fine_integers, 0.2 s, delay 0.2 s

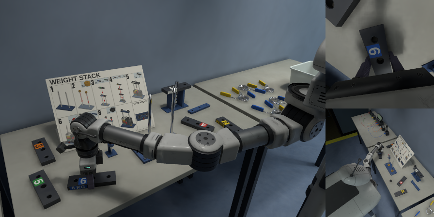R 725 485 14, 1 1 -100, 80 -60 0, 50. Base. Camera 155 801 652, 56 -67 -49, -75 -66 4
72521,48451,1372,-28108,-13965,-113,4993,0,0,0

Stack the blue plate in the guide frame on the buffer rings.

72167,47677,4091,-27951,-14271,-93,3978,3,3,-1
